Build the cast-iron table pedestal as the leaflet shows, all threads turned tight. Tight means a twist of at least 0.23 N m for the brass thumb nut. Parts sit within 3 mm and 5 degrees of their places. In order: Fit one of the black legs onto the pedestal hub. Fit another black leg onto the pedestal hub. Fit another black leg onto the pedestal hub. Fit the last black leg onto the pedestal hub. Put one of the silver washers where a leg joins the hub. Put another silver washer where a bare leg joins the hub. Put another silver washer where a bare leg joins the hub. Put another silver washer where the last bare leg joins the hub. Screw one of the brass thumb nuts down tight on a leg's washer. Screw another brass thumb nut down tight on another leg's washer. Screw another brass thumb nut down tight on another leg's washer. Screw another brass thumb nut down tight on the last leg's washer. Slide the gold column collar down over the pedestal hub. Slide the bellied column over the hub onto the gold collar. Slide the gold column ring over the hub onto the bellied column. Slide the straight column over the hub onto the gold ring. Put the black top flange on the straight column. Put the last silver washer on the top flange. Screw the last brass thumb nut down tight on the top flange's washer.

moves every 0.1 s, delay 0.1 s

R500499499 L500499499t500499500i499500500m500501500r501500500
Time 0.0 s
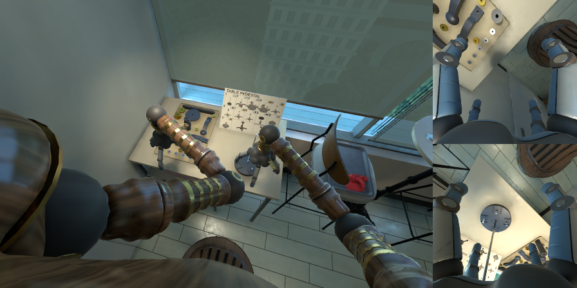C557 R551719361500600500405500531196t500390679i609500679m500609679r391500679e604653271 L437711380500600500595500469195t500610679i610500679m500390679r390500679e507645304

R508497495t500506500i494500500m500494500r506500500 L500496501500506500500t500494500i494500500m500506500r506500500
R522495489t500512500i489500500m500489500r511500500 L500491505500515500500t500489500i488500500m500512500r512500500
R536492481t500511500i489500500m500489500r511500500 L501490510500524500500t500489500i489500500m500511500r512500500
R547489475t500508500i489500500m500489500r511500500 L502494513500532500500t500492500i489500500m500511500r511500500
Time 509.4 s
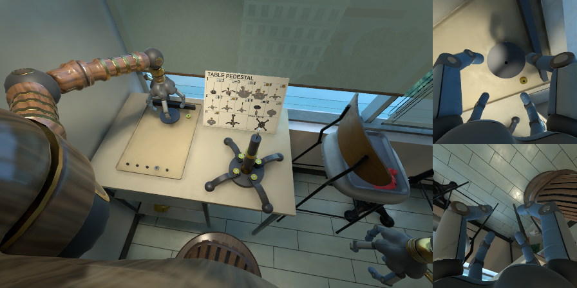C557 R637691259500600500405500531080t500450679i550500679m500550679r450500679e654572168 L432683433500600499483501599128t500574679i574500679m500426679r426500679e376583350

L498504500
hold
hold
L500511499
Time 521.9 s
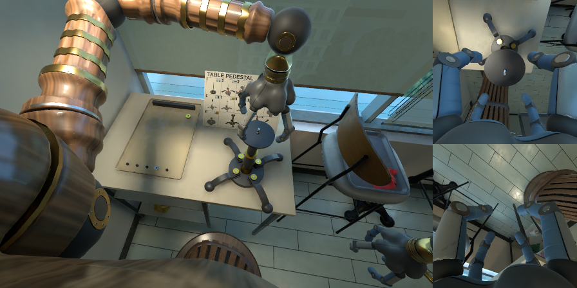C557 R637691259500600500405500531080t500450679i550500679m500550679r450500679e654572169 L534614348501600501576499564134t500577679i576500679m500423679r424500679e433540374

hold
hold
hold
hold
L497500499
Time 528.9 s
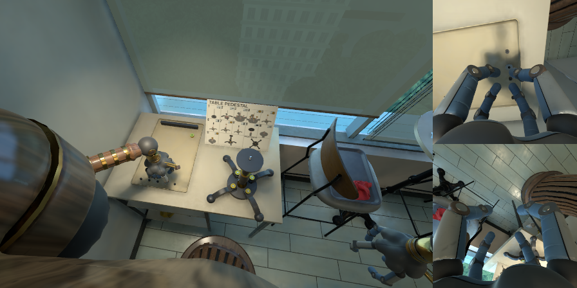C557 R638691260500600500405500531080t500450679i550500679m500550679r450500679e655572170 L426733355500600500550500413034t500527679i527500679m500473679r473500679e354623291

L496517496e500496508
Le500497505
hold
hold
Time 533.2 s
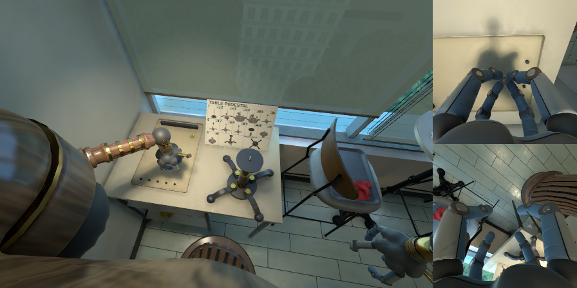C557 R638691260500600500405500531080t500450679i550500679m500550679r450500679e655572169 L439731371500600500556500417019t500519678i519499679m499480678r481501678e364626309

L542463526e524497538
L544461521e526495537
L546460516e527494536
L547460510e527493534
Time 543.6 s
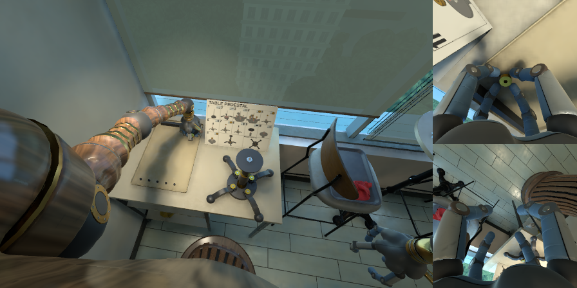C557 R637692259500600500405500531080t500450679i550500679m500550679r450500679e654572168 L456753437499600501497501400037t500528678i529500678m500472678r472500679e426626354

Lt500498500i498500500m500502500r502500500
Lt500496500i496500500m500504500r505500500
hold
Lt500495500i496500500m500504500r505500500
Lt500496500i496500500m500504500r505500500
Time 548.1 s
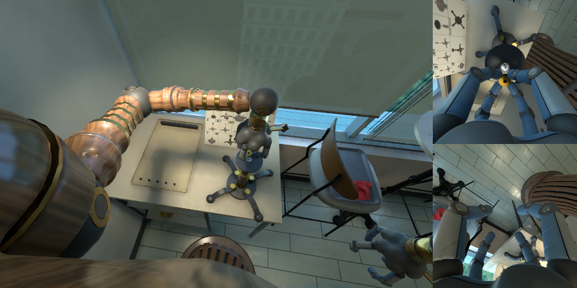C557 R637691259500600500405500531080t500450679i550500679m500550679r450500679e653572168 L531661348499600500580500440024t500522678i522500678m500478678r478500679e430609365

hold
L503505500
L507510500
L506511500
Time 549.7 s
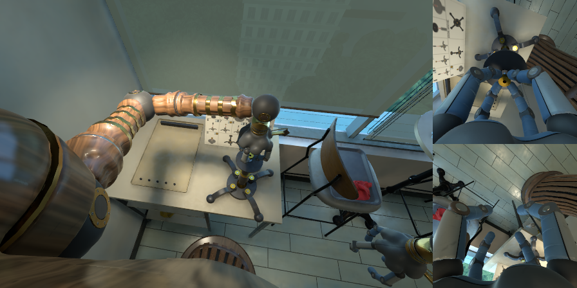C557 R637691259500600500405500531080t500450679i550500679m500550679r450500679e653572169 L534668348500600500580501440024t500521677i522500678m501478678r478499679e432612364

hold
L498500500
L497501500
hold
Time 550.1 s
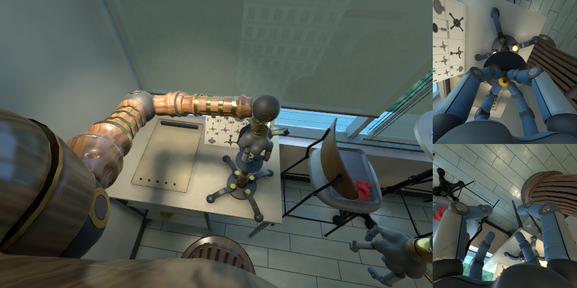C557 R637691259500600500405500531080t500450679i550500679m500550679r450500679e653572169 L534668348499600500580501440024t500521678i522500678m500478679r478499679e432612364

L498501499
L498501499
hold
hold
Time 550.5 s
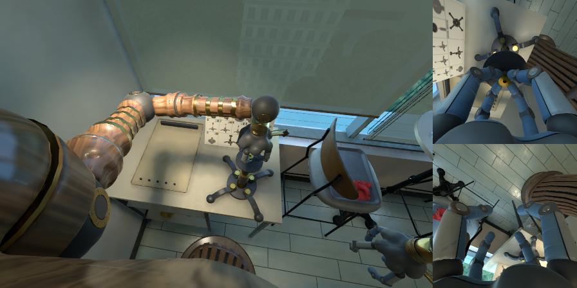C557 R637691259500600500405500531080t500450679i550500679m500550679r450500679e653572169 L534669348500600500580501440024t500521678i522500678m500478678r478499679e432612363

L498502499t501492496i490498495m498512494r514500493
L498505499t501491496e502498501
L498506499t501491496i489498495m499513494
L498505499500503499500t501491496
L498504499500521499500t501491496
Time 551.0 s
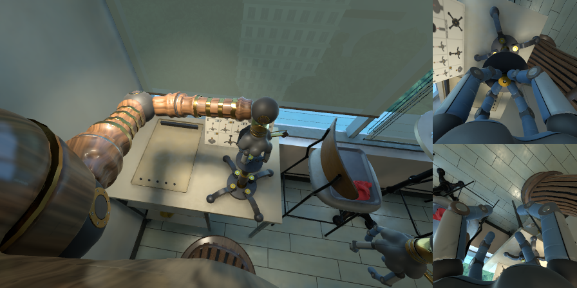C557 R637691259500600500405500531080t500450679i550500679m500550679r450500679e653572169 L534671348500600500580501440024t500521678i522500678m500478678r478499679e431612364

L497502499500540500500t501491496m498512494e500481509
L497502500500549500500t501491495
L498502500500551500500t501491495m498513494e502475511
L498502500500550500500t501491495
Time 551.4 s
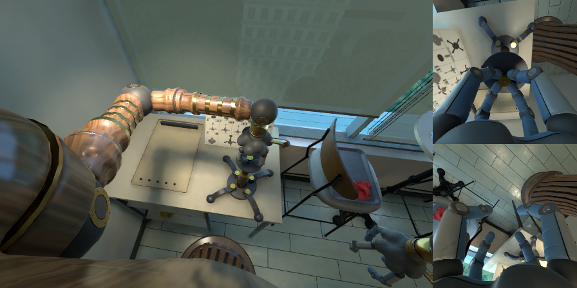C557 R637692259500600500405500531080t500450679i550500679m500550679r450500679e653572169 L534672348500600500541500409023t500521678i522499678m500478678r479499679e431606367

L498502500500549500500t501491495i489499494m499512494e503477509
L498502500500549500500t501491495
L498502500500549500500t501492495
L498502500500549501500t501492496e505479507
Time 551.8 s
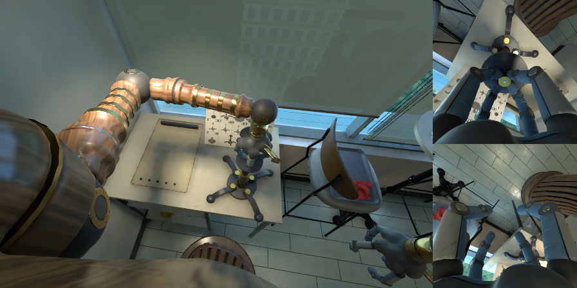C557 R637691259500600500405500531080t500450679i550500679m500550679r450500679e654572169 L534671348501600501467501405023t500521678i522499678m500478678r478499679e432596371

L498502500500549501500t501491496
L498501500500548500500t501492496i490499495e505481505
L498501499500548500500t501491496i489499495
L498502499500549500500t501491496e506483504
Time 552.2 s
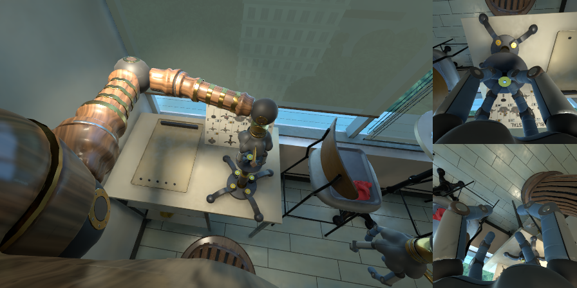C557 R637692259500600500405500531080t500450679i550500679m500550679r450500679e654572169 L534671348500600501412500452023t500521678i522499678m500478678r479499679e433587373

L498502500500549500500t501491496
L498501499500548500500t501491496e507484503
L498501499500548500500t501492496
L498502499500549500500t501492496e506483503
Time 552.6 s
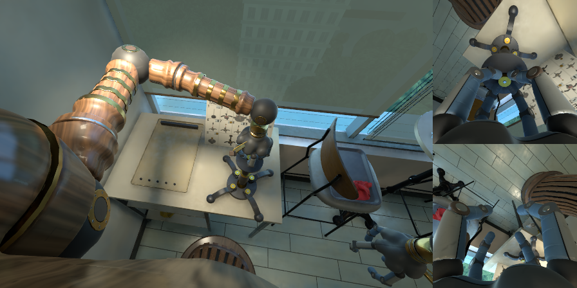C557 R637691259500600500405500531080t500450679i550500679m500550679r450500679e654572169 L534671348501600500403500523023t500521678i522499678m500478678r478499679e435579375

L498501499500549501500t501492496
L498501499500549501500t501492496
L498502499500549500500t501492496e507488501
L498501499500548500500t501492496
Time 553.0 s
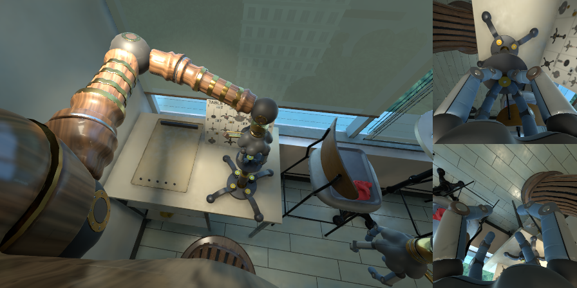C557 R637691259500600500405500531080t500450679i550500679m500550679r450500679e653572168 L534671348500600500444500583023t500521678i522499678m500478678r478499679e437572376

L498501499500548500500t501492495e508487501
L498501499500549500500t501492495
L498501499500549500500t501492496
L498501499500548500500t501491496m499513494e506488501
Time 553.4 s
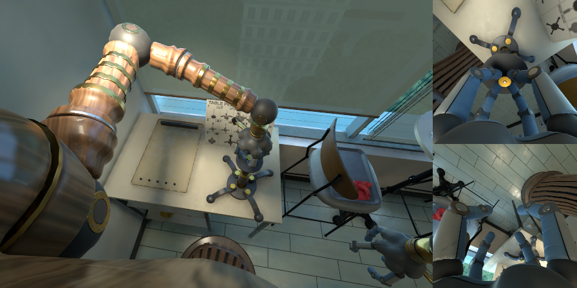C557 R637692259500600500405500531080t500450679i550500679m500550679r450500679e653572169 L534672348500600500514500599024t500521678i521499678m500478678r478499679e439566376

L498501499500548500500t501491496
L498501499500549500500t501491496e508490500
L497501499500549500500t501491496
L497501499500549500500t501491495e506490500
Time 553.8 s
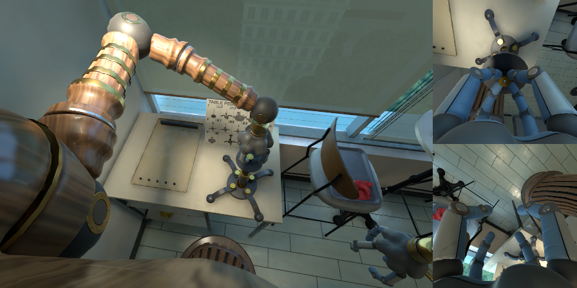C557 R637691259500600500405500531080t500450679i550500679m500550679r450500679e653571168 L534671348500600500577500564024t500521678i522499678m500478678r478500679e441561376

L497501499501548500500t501491495r514499493
L498501499500539500500t501491495
L497501499500520500500t501491495
L497501499t501491496m499512494
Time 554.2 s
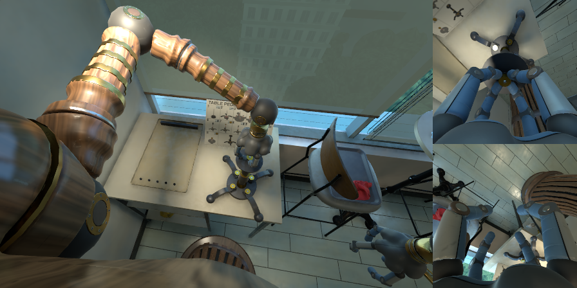C557 R637692259500600500405500531080t500450679i550500679m500550679r450500679e653572169 L534672348500600500600500501023t500521678i522500678m500478678r478499679e443558376

Lt501491495m499513493
Lt501491495
Lt501495497i494499497m500507496r508500496
Lt500499500i499500500m500501500r501500500
Lt500501500i501500500m500499500r499500500
Lt500501500i501500500m500498500r498500500
Lt500502500i502500500m500498500r498500500
Lt500502500i503500500m500497500r498500500
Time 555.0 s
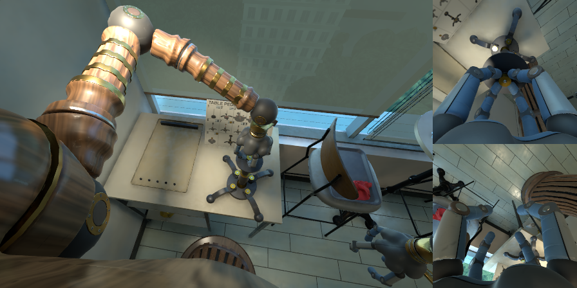C557 R637691259500600500405500531080t500450679i550500679m500550679r450500679e653572169 L534672348500600500600500497027t500523679i523500679m501477678r476500679e443557376

Lt500503499r497500499
hold
Lt500501500m500499500r498500500
Li501500500m500499500
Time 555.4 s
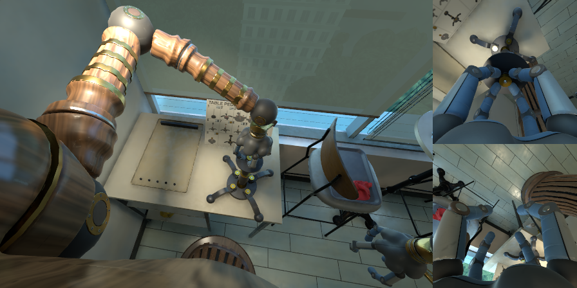C557 R637691259500600500405500531080t500450679i550500679m500550679r450500679e653572168 L534672348500600500600500497033t500526678i526500679m501474678r474500678e443558376

L499500499500491500500t500501501i501500500e503500500
L499500499500472500500i501500500
L498500500500458500500e498510500
L498500500500453499500
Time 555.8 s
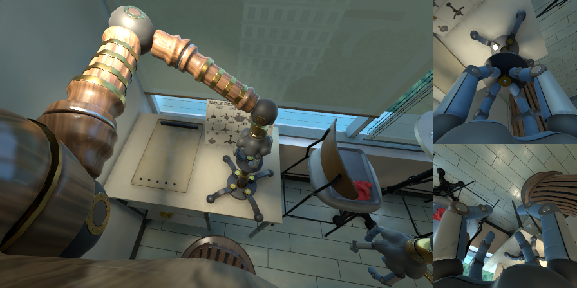C557 R637691259500600500405500531080t500450679i550500679m500550679r450500679e653572168 L534672348500600500599500516034t500527679i527500679m501473678r473500679e443558376

L499499499500452499500e497509501
L498499499500452500500
L498500499500453500500
L499500498500453500500e496513500
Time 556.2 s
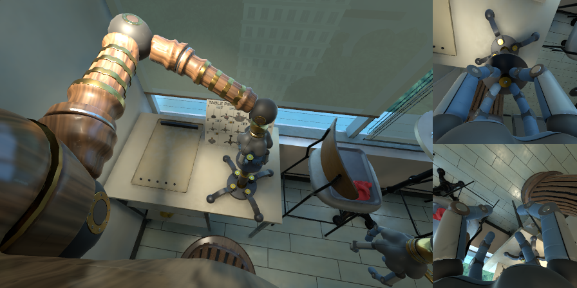C557 R637691259500600500405500531080t500450679i550500679m500550679r450500679e654572168 L534672348500600500563500578035t500527679i527500679m501473678r473500679e441563376

L499499499500452500500
L499500499500452500500e499513499
L498500499500453500500
L499499499500453500500e499512499
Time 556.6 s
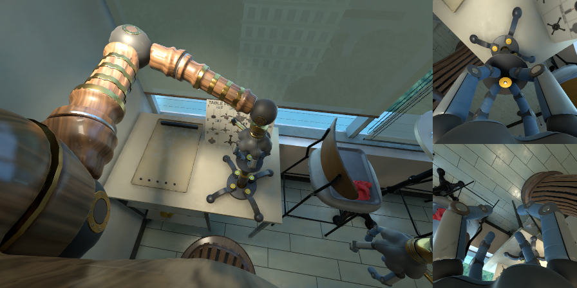C557 R637692259500600500405500531080t500450679i550500679m500550679r450500679e653572168 L534672348500600500494500600035t500527679i527500679m501473678r473500679e438569376

L498500499500452500500
L498499499500452500500e496512499
L498499499500453500500
L499499500500453500500
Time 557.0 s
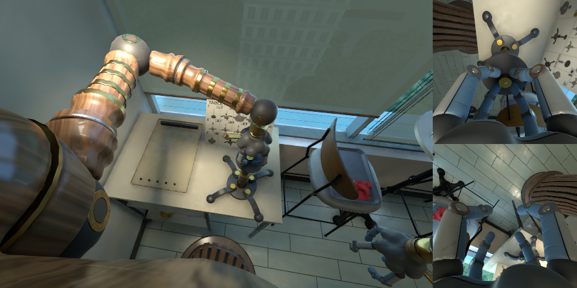C557 R637691259500600500405500531080t500450679i550500679m500550679r450500679e653572168 L534672348500600500429500571035t500527679i527500679m501473678r473500679e436574375

L499500499500452500500e499517497
L499500499500452500500
L498500499500453500500e498516497
L498500499500453500500
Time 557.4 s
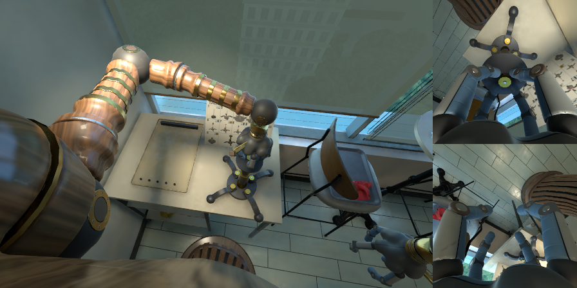C557 R637692259500600500405500531080t500450679i550500679m500550679r450500679e653572168 L534672348500600500400500505035t500527679i527500679m501473678r473500679e435582374

L499499499500453500500e498518496
L498500499500453500500
L498499500501452500500e498516496
L499500499501452500500
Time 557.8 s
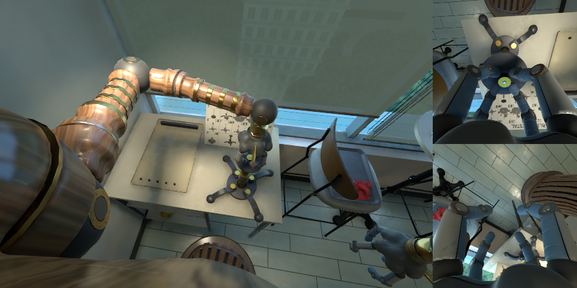C557 R637691259500600500405500531080t500450679i550500679m500550679r450500679e653572168 L534672348500600500422500438035t500527679i527500679m501473678r473500679e433589372

L499500499500453500500
L498499499500453499500e498520493
L498499499500451499500
L499500499500450500500e500522492
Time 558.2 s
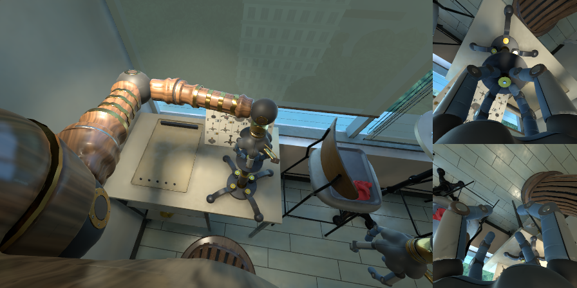C557 R637691259500600500405500531080t500450679i550500679m500550679r450500679e653572168 L534672348500600500484500401035t500527679i527500679m501473678r473500679e431598370

L498500499500450500500
L499499499501450500500e500522491
L498500499500450500500
L499500499500457500500e503521490
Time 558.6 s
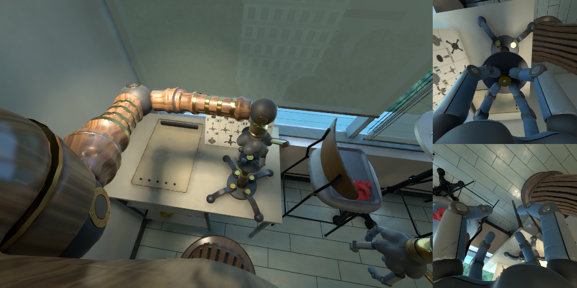C557 R637691259500600500405500531080t500450679i550500679m500550679r450500679e654572168 L534672348500600500557500418035t500527679i527500679m501473678r473500679e431608365

L499500499500476500500
hold
L498499499
hold
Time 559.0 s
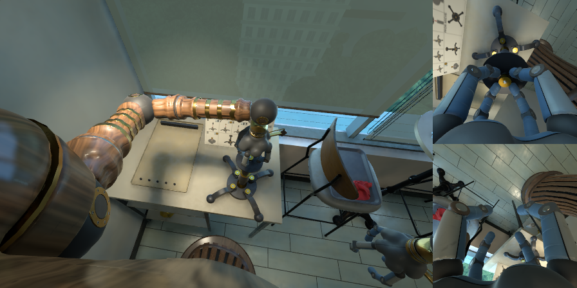C557 R637691259500600500405500531080t500450679i550500679m500550679r450500679e654572169 L534672348500600500585500447035t500527679i527500679m501473678r473500679e431614362

Lt500496500i496500500m499503500r503500500
Lt500495500i495500500m499504500r504500500
L499500499501506500500t500495500i495500500r505500500
L499500499501525500500t500495500i495500500m500504500r505500500
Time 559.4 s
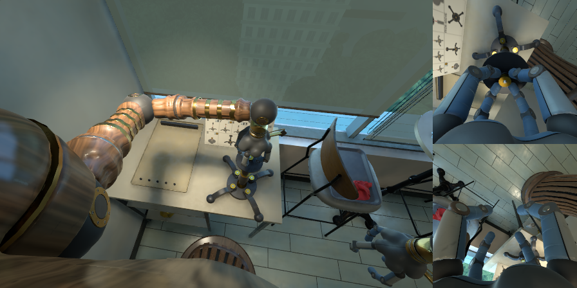C557 R637691259500600500405500531080t500450679i550500679m500550679r450500679e653572168 L534672348500600500585500447029t500524679i524500679m500475678r475500679e431614362

L498500499500543500500t500500499i495500500m500504500r505500500e502477511
L498499499500549501500t500501500i500500499m500504501r500501500
L498499499500550501500t500496498i495501497m500503498r505500497e503473512
L498500499499550500500t500491497i489501494m500507495r509499495
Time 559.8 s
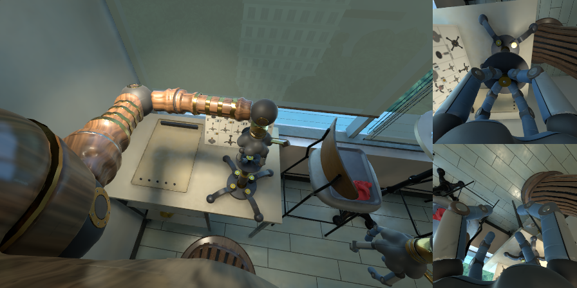C557 R637692259500600500405500531080t500450679i550500679m500550679r450500679e653572169 L534672348500600501545501411026t500523679i522499680m500478679r478500680e431606366

L498500499499550500500t500489495i485501492m501512492r514499492e502477509
L498499499500550500500r513500493
L498498499500550500500m500512494e504478507
L498498499499549500500i486500493r512501494
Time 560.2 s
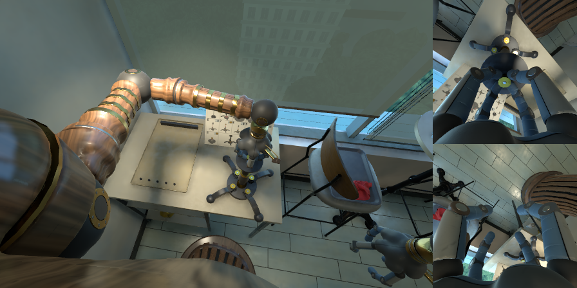C557 R637691259500600500405500531080t500450679i550500679m500550679r450500679e653572168 L534672348500600501470501405022t500521678i521499678m500479678r479499678e432595370

L498498499499548500500e505479506
L498498499500547500500
L499498499500547500500
L498498499500548500500e506482504
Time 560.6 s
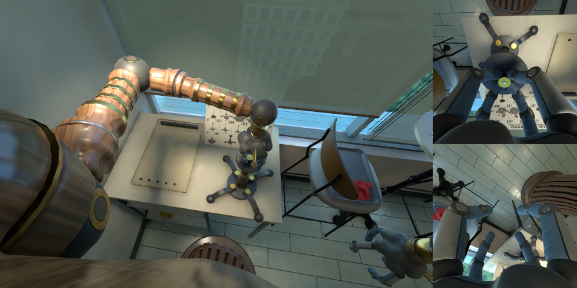C557 R637691259500600500405500531080t500450679i550500679m500550679r450500679e653572168 L534672348500600500414500450022t500520678i521499678m499478678r479500678e433587373

L498498499500548500500
L498498499500548500500e506481504
L498498499500548500500
L499498499500547500500
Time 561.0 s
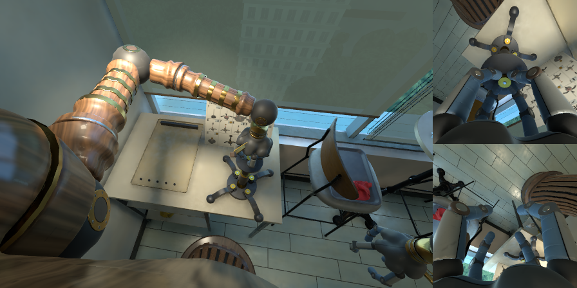C557 R637691259500600500405500531080t500450679i550500679m500550679r450500679e653572168 L534672348500600500402500521022t500520678i521498678m499478678r479500678e435579374

L498498499500547500500e507484502
L498498499500548500500
L498498499500548500500
L498498499500547500500e507487501
